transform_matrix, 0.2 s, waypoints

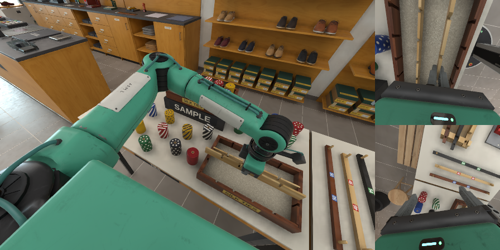R 703 -423 262, 0 1 -100, -92 -40 0, 110. L 406 -62 96, 0 1 -100, -100 10 0, 5. Base. Camera 127 31 564, 61 30 -74, 43 -90 0
right matrix: 0.398 -0.917 -0.003 0.703 -0.917 -0.398 0.007 -0.423 -0.008 0.000 -1.000 0.262; gripper: 0.110
left matrix: -0.096 -0.995 0.000 0.406 -0.995 0.096 0.008 -0.062 -0.008 0.001 -1.000 0.096; gripper: 0.005
base: 0.000 0.000 0.000

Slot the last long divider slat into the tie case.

right matrix: 0.409 -0.912 -0.005 0.704 -0.912 -0.409 -0.004 -0.422 0.001 0.006 -1.000 0.262
left matrix: -0.086 -0.996 -0.002 0.400 -0.996 0.086 0.004 -0.079 -0.003 0.002 -1.000 0.083; gripper: 0.000
